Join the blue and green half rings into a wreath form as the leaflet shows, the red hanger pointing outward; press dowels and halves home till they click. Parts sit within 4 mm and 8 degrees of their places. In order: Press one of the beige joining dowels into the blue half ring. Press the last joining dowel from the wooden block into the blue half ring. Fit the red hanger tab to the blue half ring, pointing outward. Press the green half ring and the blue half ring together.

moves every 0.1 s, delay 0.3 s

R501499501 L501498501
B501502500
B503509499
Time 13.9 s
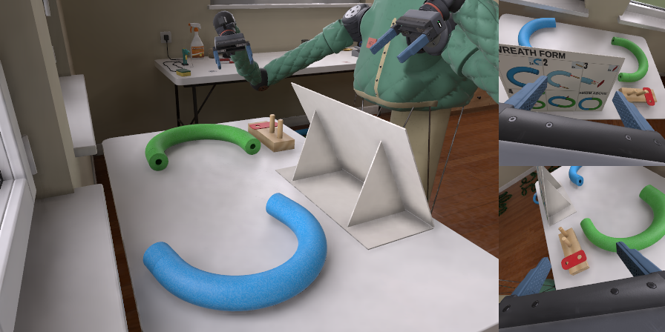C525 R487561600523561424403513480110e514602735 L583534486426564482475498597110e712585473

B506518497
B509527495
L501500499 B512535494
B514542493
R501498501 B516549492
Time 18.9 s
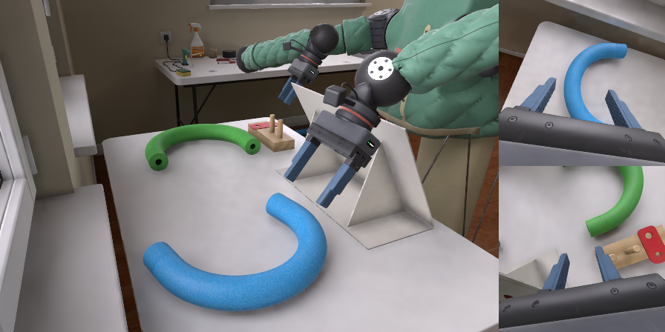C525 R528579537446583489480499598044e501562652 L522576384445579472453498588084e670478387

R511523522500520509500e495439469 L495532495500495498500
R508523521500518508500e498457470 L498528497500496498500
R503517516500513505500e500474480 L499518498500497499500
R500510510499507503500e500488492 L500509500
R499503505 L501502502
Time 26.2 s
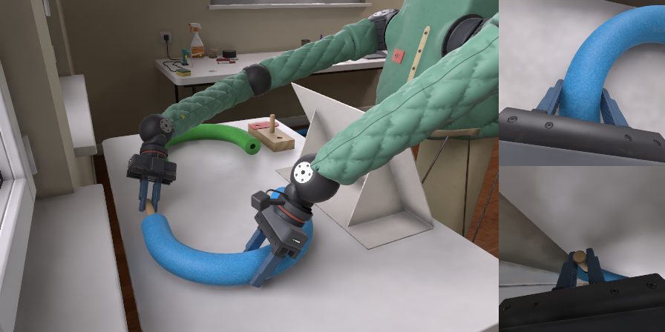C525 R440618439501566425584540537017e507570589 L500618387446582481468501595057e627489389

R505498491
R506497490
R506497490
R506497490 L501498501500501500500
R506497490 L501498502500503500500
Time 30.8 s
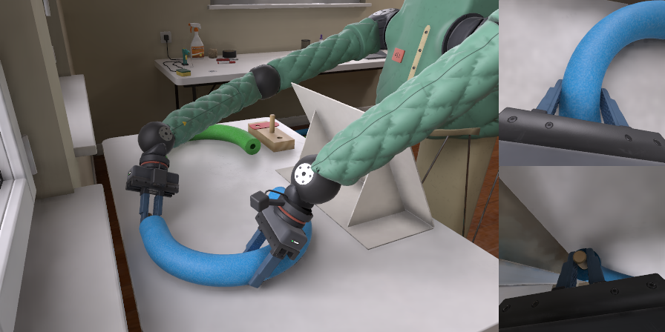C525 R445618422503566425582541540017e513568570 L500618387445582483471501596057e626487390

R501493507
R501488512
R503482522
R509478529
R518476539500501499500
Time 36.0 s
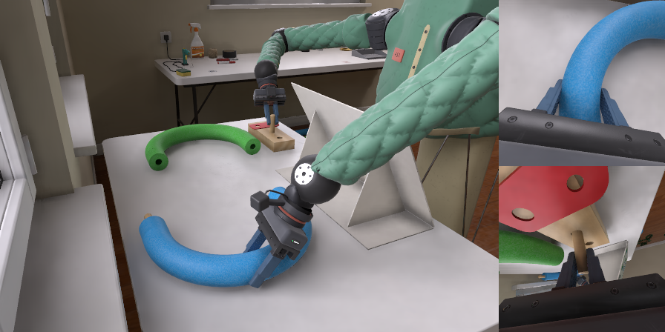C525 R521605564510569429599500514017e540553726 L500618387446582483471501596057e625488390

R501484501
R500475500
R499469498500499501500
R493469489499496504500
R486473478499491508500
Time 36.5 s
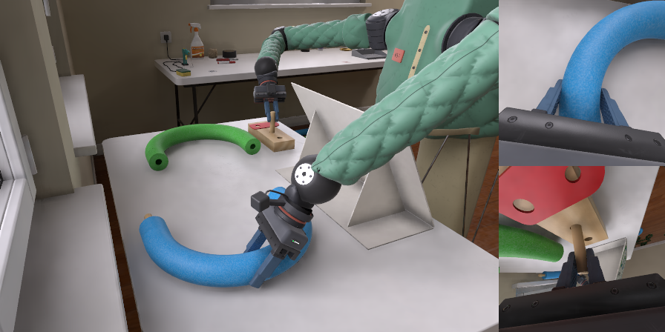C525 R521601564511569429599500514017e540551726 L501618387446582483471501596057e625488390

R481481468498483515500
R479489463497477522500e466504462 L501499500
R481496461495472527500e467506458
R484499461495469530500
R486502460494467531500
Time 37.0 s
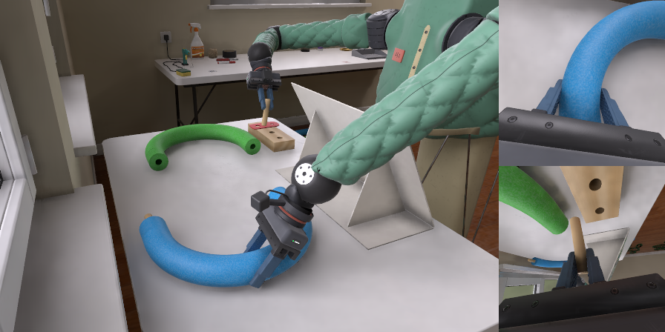C525 R514588553512570429593517533017e531549718 L500619387446582483471501596057e625488390

R487504458494466531500
R490508459494467531500
R491509458493467531500
R493510459493466531500e480513454
R495511459493466531500e482512454
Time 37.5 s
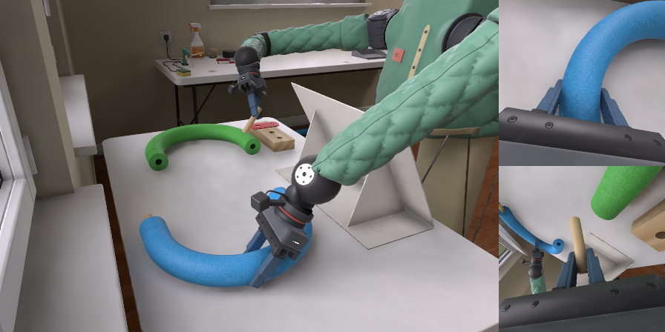C525 R506590531516570431540560570017e516554697 L501619387446582483471501596057e625488390

R497513459492466531500e485515454
R499515459492467530500e487516455
R501516460491467530500e489515455
R503516460491466530500
R505517461491465530500
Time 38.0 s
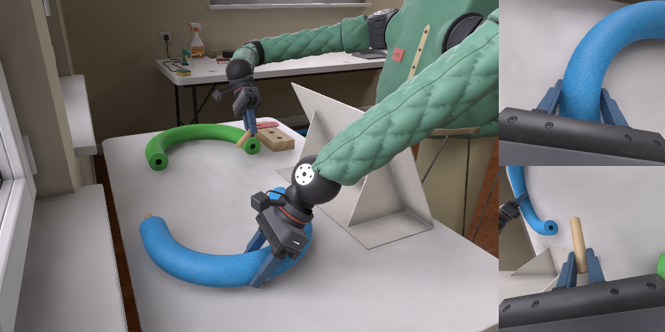C525 R502597508519571432458568560017e506560673 L501619387446582483471501596057e625488390

R507518462491466529500
R508519462490466530500
R509520463490467529500
R511521466491470526500
R512520468492474522500
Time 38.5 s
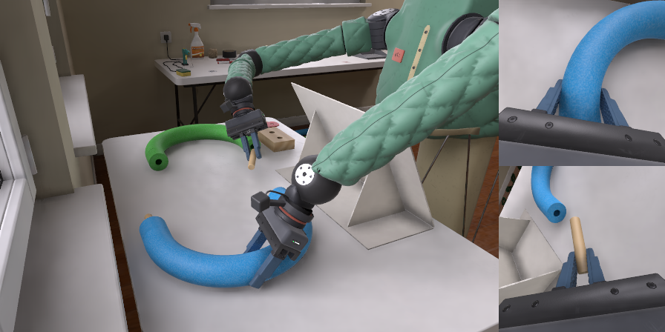C525 R504607487523572434406535505017e502567651 L501619387446582483471501596057e626488390

R510515477494482516500
R507509486496488510500
R503503495
R502499499499499501500
hold
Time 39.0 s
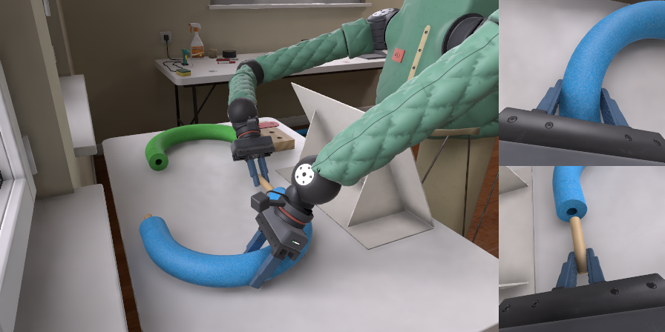C525 R510617470525572435409495459017e502574633 L501619387446582483471501596057e626488390

hold
hold
hold
R501498502
hold
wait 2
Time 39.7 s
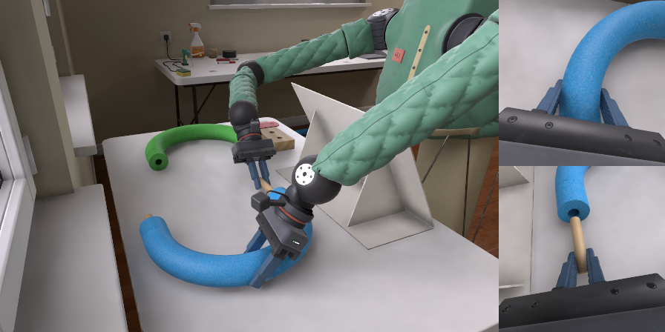C525 R510618469525572435410493457017e502575631 L501619387446582483471501596057e626488390

R501498499
R501498497
R502497496
R503498496
R504498495
R505498493
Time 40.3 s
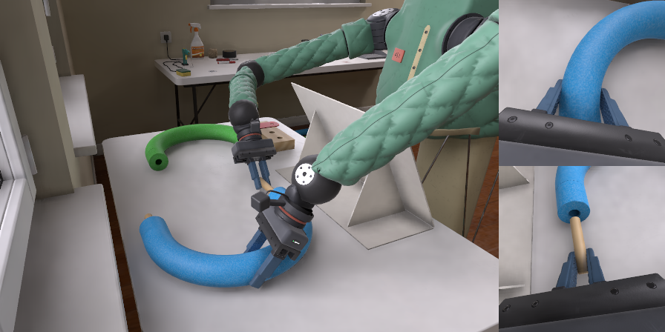C525 R510618469525572435410493457017e502575631 L501619387446582483471501596057e626488390

R505498491
R506499490e500499483
R506498488e500499482 L501498502500498500500
R507498486e501502481 L501497504500497500500
R506498485499503500500e502504482 L501497506500495500500
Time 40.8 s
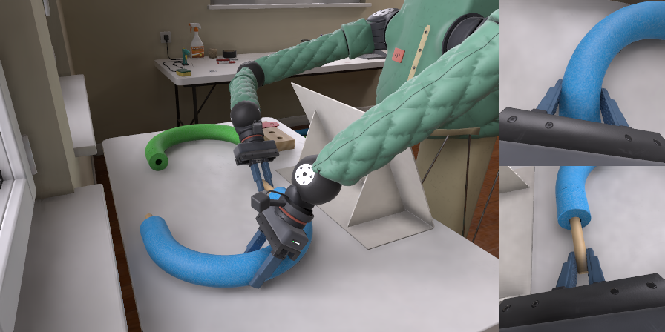C525 R512618465525572435410493457017e502575627 L501619387446582483471501596057e625488390

R506498486499505501500e502504483 L501497504500494500500
R506497489500504501500 L501498502501494501500
R507498490500503500500 L501498502500494501500
R506498489499503500500 L501497503499494500500
R507498488499503500500 L500497503499494500500
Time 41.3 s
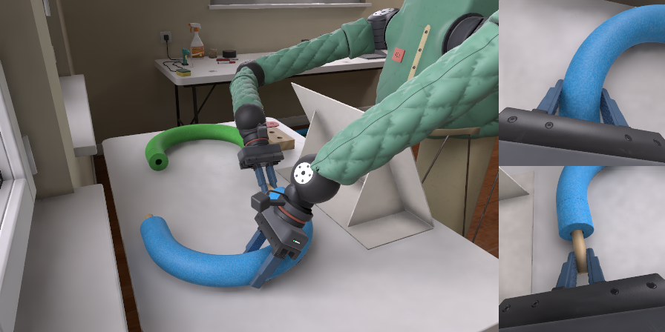C525 R515618460525572436410493458017e502573622 L501618386446582481467500594056e626488389

R507497487499503500500 L500497504500493500500
R506497486499504500500 L500497504500492500500
hold
R502497492
R500497498498501500500 L501497509499497500500
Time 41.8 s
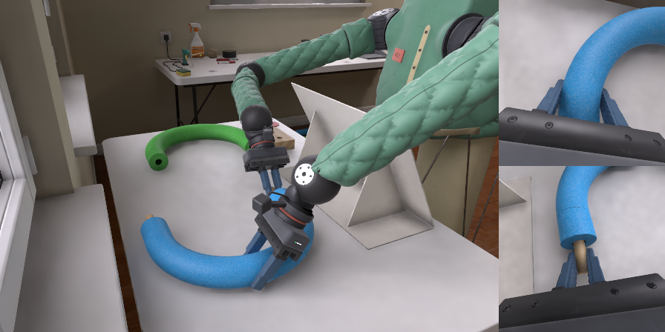C525 R518618455522573436408493460017e502573617 L501619385447582480465500594057e627489389

R500497503498499500500 L500497509499500501500
R499498502
L501498505500500500500
R500498499
hold
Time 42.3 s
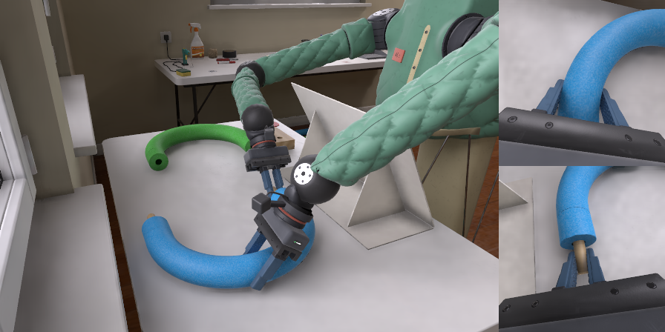C525 R518618455523573436409493460017e502573617 L501619386446582480465500594057e627490389

hold
R500498502 L501498502
R499498504500500500500
L501498501500500500500
R500499503500500500516
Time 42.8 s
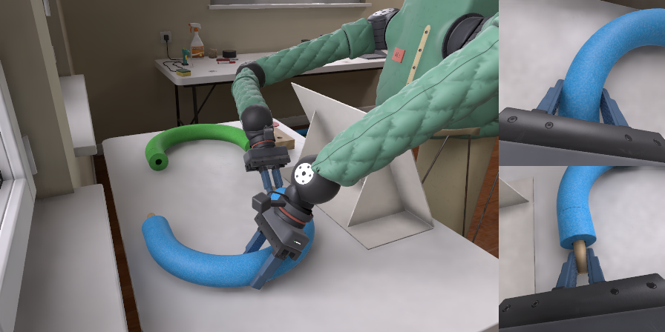C525 R518618456523573435409493459017e502574618 L501619386446582480466500594057e627490389

hold
R501498502
hold
R500497502500500500536
R499493506
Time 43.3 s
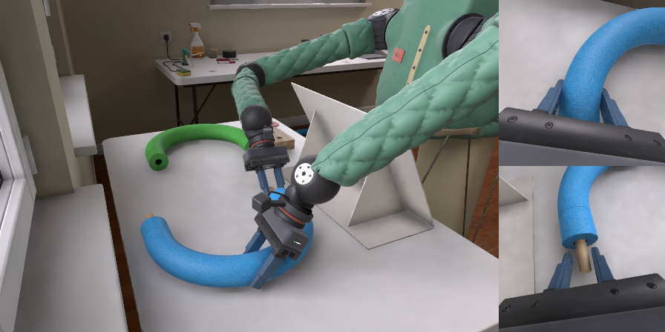C525 R518618457523573435409493460033e502574619 L501619386446582481466500594056e627490389

R497488511
R494481520500499501500
R490477530501497502500
R487478545502493504500
R484483558504489506500
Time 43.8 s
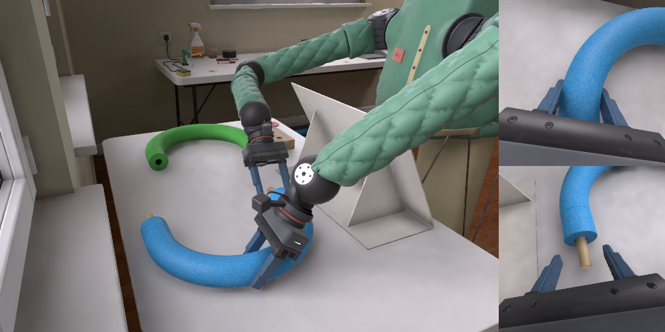C525 R517615459523573435409493460069e502573621 L501619386446582481466500594056e627490389

R484487564506483508500e498482542
R486488567507477509500e499480539
R489489568508474509500e500480535
R489490569508473509500e502483533
R491490569507472508500e503482531
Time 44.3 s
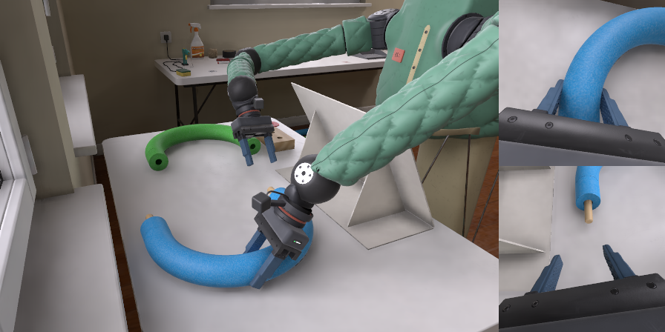C525 R509606487527579445420487441069e500564641 L501618386446582480466500594056e627490389

R493489570507472507500
R495489571507472505500
R496489572507471504500
R498490571506471502500
R500489571506471501500e509486529
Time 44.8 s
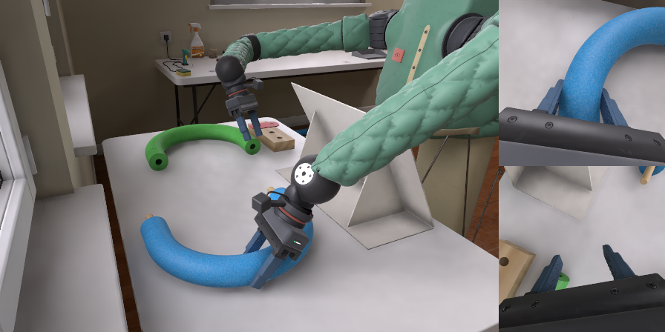C525 R503601523534589471460486409069e501553662 L501619386446582481466500594056e627490389

R502490573506470499500e511487531
R505491570506471498500e512490530
R507495565505474497500e512493526
R509500556505477497500
R508506539504483497500
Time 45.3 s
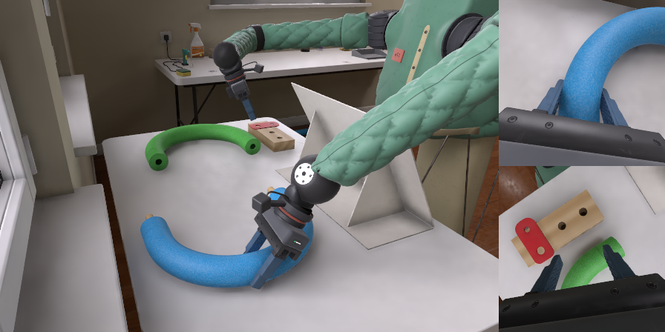C525 R503596560540592500511495401069e507545682 L501619386446582481466500594056e627490389

R507509521502490498500
R504507509501495499500
hold
hold
hold
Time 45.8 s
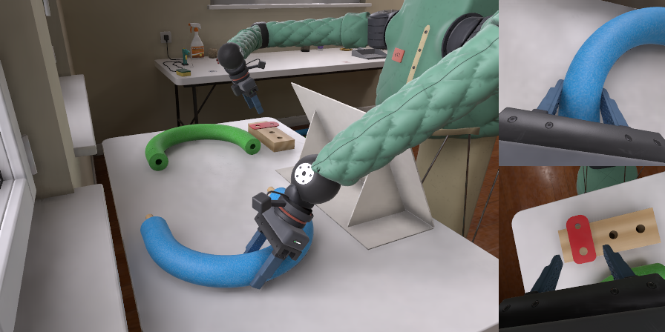C525 R507598581541590517541499409069e513543694 L501619386446582481466500594056e627490389

R502503502501500500500
R504510503
R506517504
R507521505
R508522504
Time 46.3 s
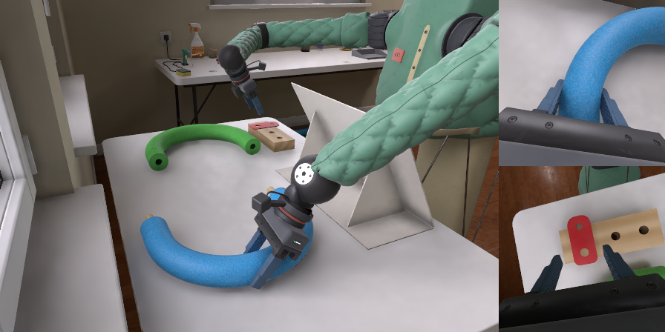C525 R507599581541589519541500409069e513544694 L501619386446582481466500594056e626490389

R508521504
R506517503
R504512503
R503506502
R501501501500501500460
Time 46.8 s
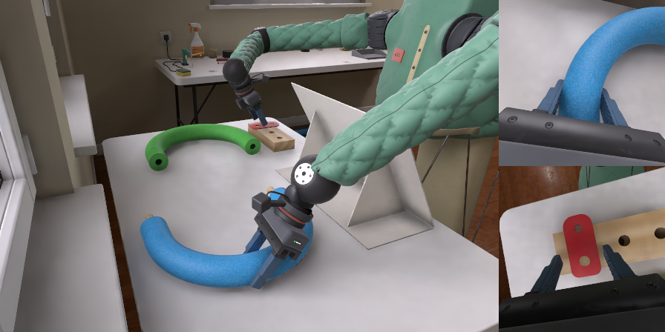C525 R510611583541589519541500409069e515549696 L501619386446582481466500594056e627490389

R501500501500500500460
R501501501500500500460
R501501502500500500490 L500497501499500501500
R501499502500500500490
R501493502500500500490e497494496
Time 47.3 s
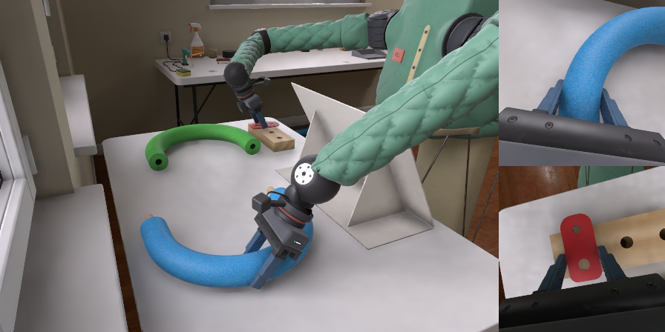C525 R511613583541589518541500409053e515551696 L501619386446582481466500594056e626490389

R500485499e496493495
R501477490500502501500e493493490 L501497500
R503476479501505501500e488496480 L502496500
R501479464501512502500e484497472 L501495501
R500486452501520503500e482500465 L501496501
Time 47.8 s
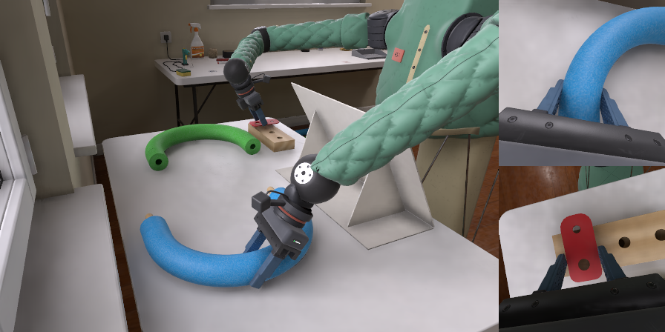C525 R511609583541589518541500409053e515548696 L500618386446582481466500594056e627490389

R498491445502529503500e483503464 L500494501
R496494446502536503500e486504467 L501494501501500500500
R493495445502540501500e487503467 L501492502
R491495445502541500500 L502492502
R489495444502542498500 L501491502
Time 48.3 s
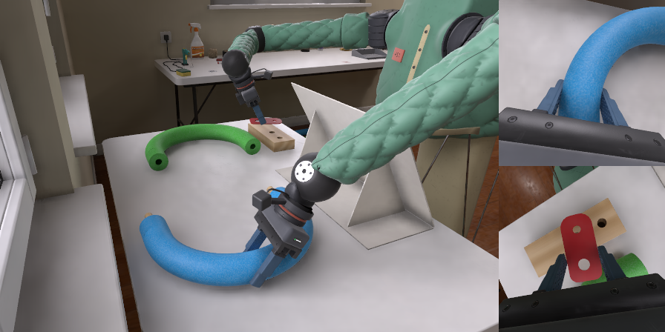C525 R511601560542591507507505400053e508546683 L500617386446581480466500594056e627490389

R487497445502541496500 L501492501
R485498445502541494500 L501491501
R483498446502541492500e492506469 L501490501
R481498448501540490500 L501491502
R479499448501540488500 L501490502
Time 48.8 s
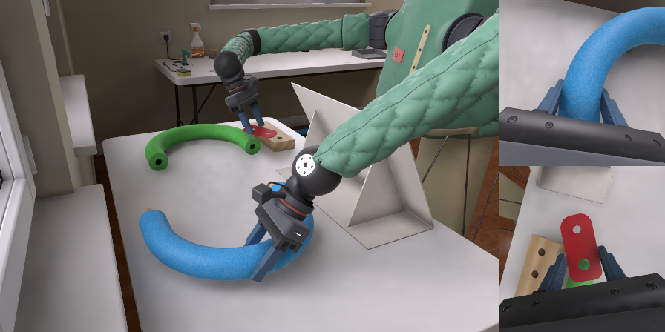C525 R505600530541589481438512423053e502548667 L501614386446582480466500594056e628487389

R477500448501540486500 L501491501
R476499450500538485500 L501491501
R474499451500538483500 L501492501
R472500451500538481500 L501492501
R471500453499536480500e498511464 L501494502
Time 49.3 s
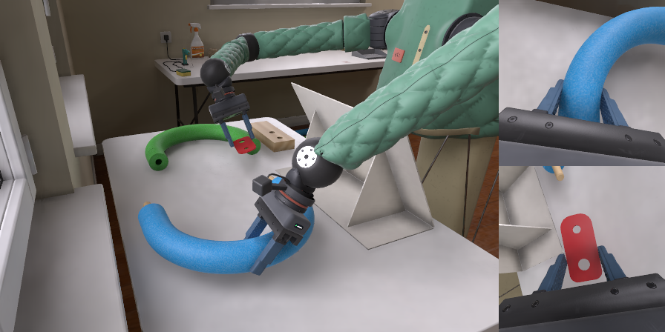C525 R494600502537582457407532482053e499551651 L501610386446582480466500594056e629484390

R470500454498535479500 L501494502
R468500456498533477500 L501495501
R467501457497532475500 L501495501
R466501457497531473500 L501496501
R464502459496530472500 L501496502
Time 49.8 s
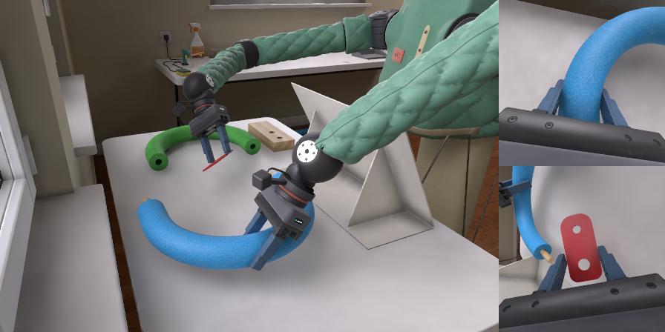C525 R479600475530570435433564537053e497555635 L500608386446582480466500594056e630482390

R463503459496529470500
R462503461495528470500
R462504463494526469500
R460505464494524468500
R464506467494520471500
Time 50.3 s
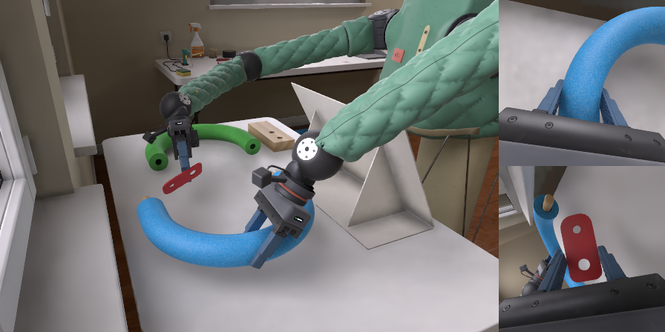C525 R460601452522552418499585553053e499563616 L500607386446582480466500594056e630482391

R468507469494517474500
R479507479496512482500
R489506487497508489500
R496502496498504495500
hold
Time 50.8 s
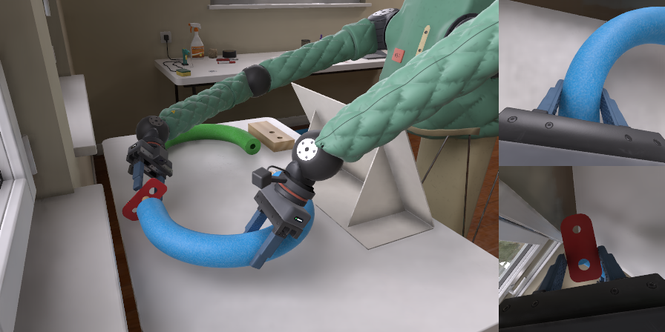C525 R442605434513535407558573535053e506572591 L500607386446582480466500594056e630482391

hold
hold
R500497500500501500500
R500496498499501500500
R501496498
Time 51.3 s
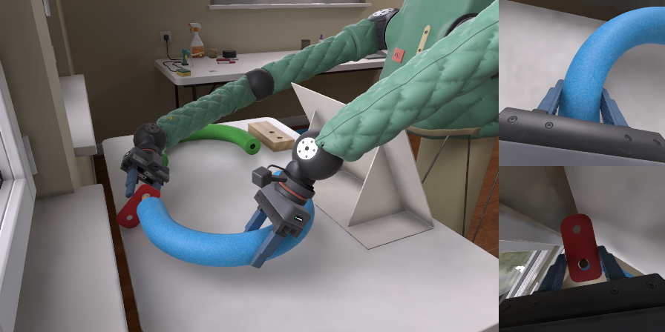C525 R440607431511532406565569531053e509574585 L500607386446582480466500594056e630482391

R502497498
R503497497
R504498495
R506498491
R508497488
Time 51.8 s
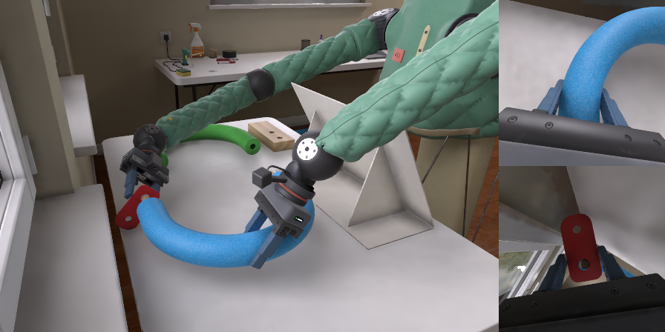C525 R440606429510531405565570530053e510574584 L500607386446582480466500594056e630482391

R510497485
R509497486
R509497487
R507497489
R504497494
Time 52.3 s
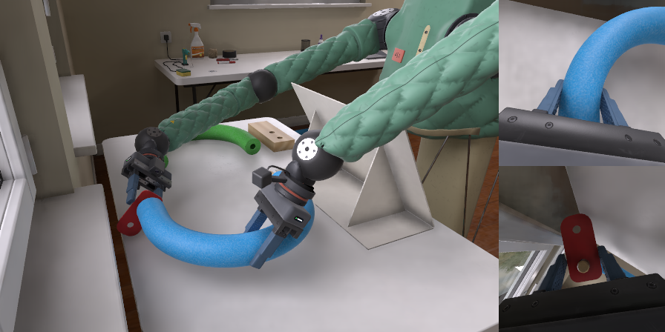C525 R443607423510531406565570530053e511573579 L500607386446582480466500594056e630482391

R503497498
R503497500
hold
hold
hold
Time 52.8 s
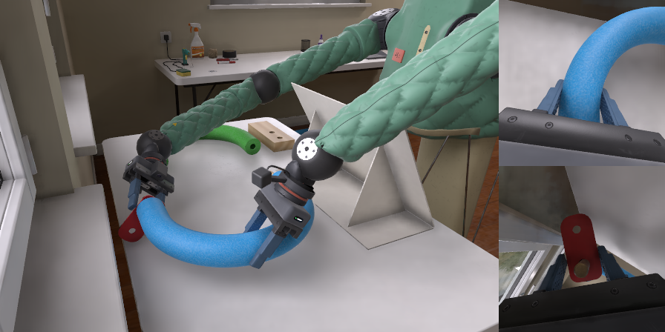C525 R445607418510531406565570530053e513573574 L500607386446582480466500594056e630482391

R501497502500500501519
hold
hold
hold
R501496505500500500512
R500494512
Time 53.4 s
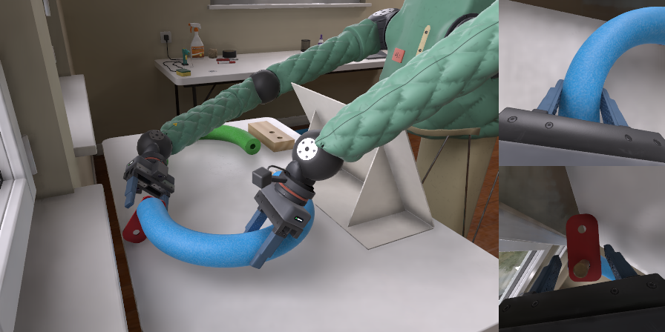C525 R445606418510531406565570530072e513573574 L500607386446582480466500594056e630482391

R497492521
R495490529
R496489534
R497489537500500501500
R497489544501500504500
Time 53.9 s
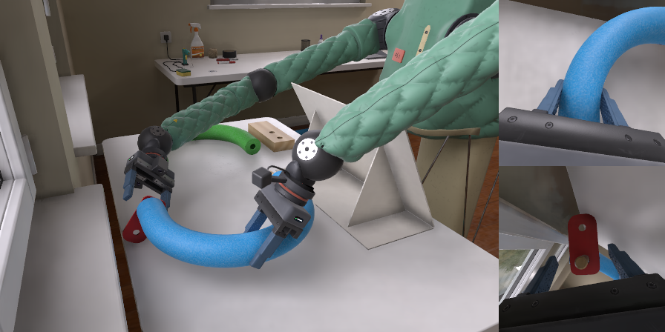C525 R444605424510531406565570530084e511573580 L500607386446582480466500594056e630482391

R497488554503500509500
R498490562507500515500 L502499501
R498491568510500521500 L503500502
R499491567512499524500 L505502503
R499493568514498526500 L506504503
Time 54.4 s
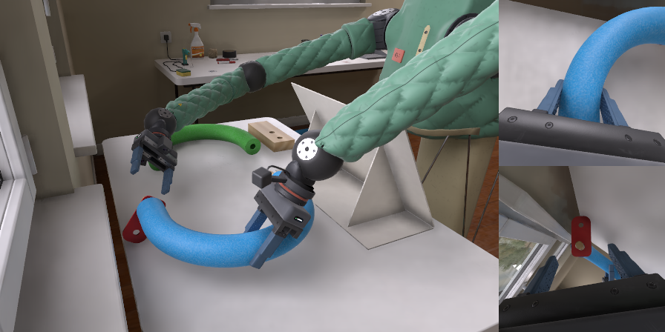C525 R442600447506535407558575532084e503571605 L500607386446582480466500594056e630482391

R500494568516496526500 L506505503
R500494569517495525500 L506505503
R500494570518495524500 L506505504
R501495569519495523500 L506504504
R501496570520494523500 L506505503
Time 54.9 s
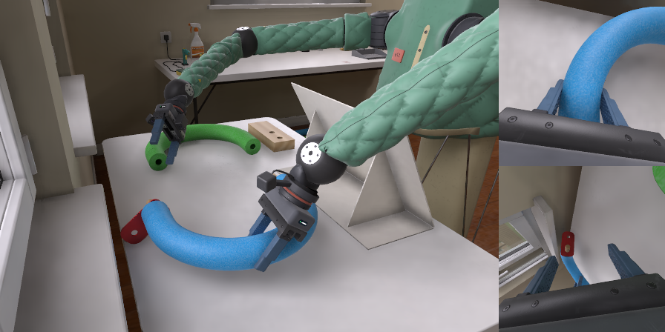C525 R442597482488555417521583552084e496544640 L503610387446582480466500594056e632484389

R502497571521492522500e511465533 L506505503
R502497571522492520500e513469533 L506505504
R502497571523492519500e514472531 L506505504
R502499571523491518500e515475530 L506505503501500499500
R502501571524490517500e515477527 L506505503
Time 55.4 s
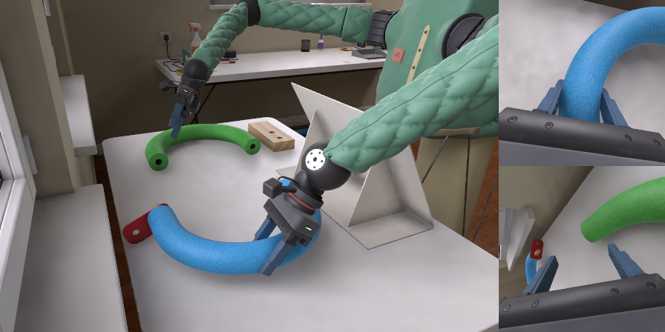C525 R442596519469571437482561577084e501516664 L505613388446582480466500594056e634487388

R503503568524491514500e514483524 L505504504
R503505561522492512500e512501526 L506505504
R502507549518493509500e508509520 L506505503
R500509531512496506500e502506507 L504503502
R500507515507498503500 L503501501
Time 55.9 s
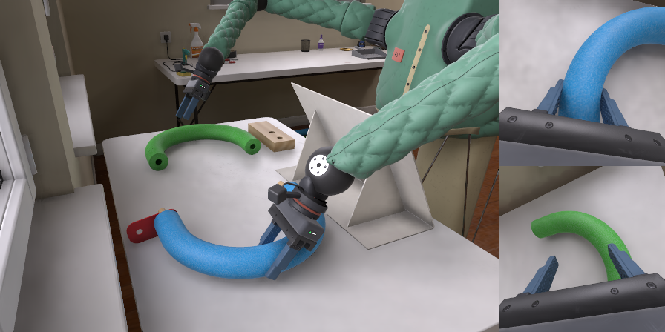C525 R443596555455580461456517588084e510503683 L508617390447582481466500594056e634490387

R500503506503499501500
L501498501
hold
hold
hold
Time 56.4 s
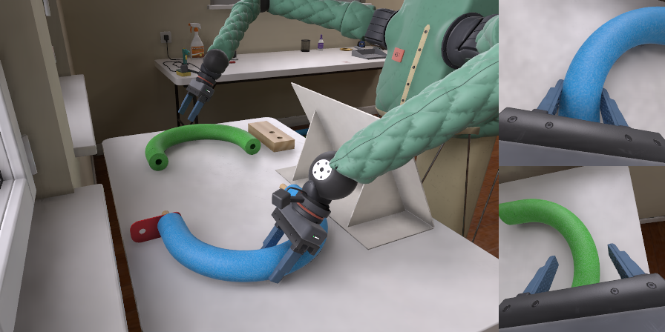C525 R443600566450582471450500586084e514504691 L509619390446582481466499594056e636492385

R500505500
R499512499
R498521499
R498528499e490517487
R498530499e490516486
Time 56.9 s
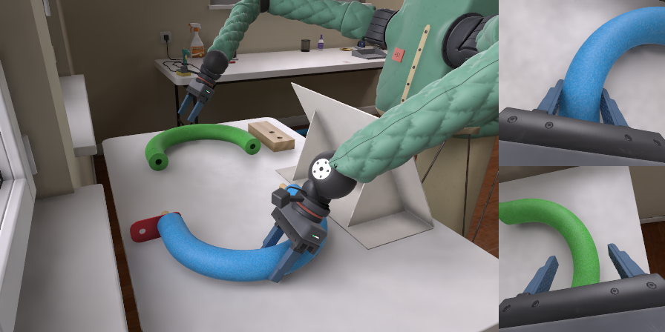C525 R443601566450582471450500587084e514505690 L509618390447582481466500594056e635492386

R498527499e490516485
R499520500500501500500
R500514501
R500507501
hold
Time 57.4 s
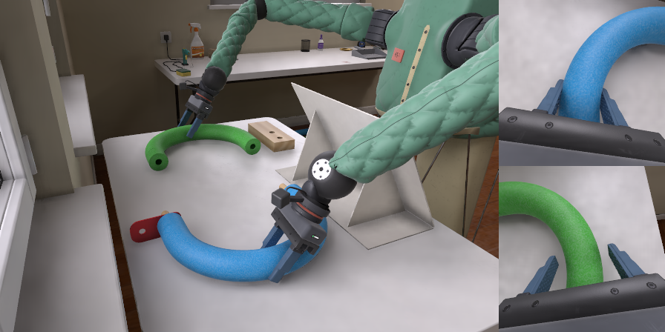C525 R441616565450582471450500587084e510512686 L509619390446582481466500594056e636492386

hold
R501499501500500500460
R501499501500500500460
R501499501500500500460
R501499501500500500460
R501499501500500500460
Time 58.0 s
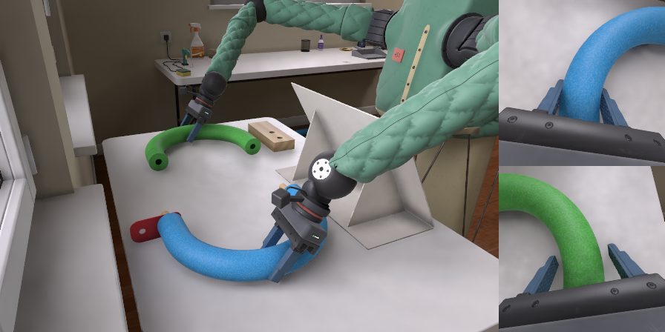C525 R441619565450582472451500587084e509515685 L509618390447582481466500594056e636492386

R501499501500500500490
R501498501500500500490
R500492500500500500490e498508498
R500486497e499511501
R502486483e493507487
R503489465e485502467
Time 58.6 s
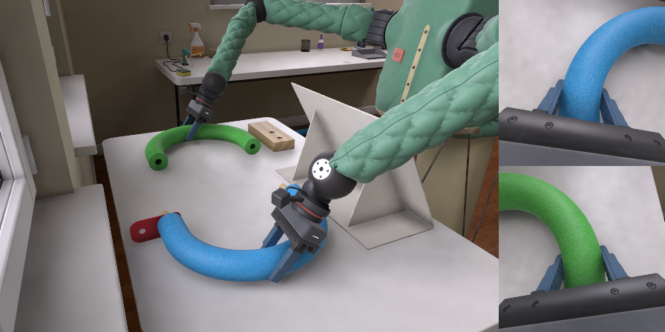C525 R441619565450582472451500587056e509515685 L509619390446582481466500594056e636492386

R505493450500499500500e480502453
R507498445e480504449
R510499443e481507446
R512498444499499501500e484506448
R515498444499498501500e486506447
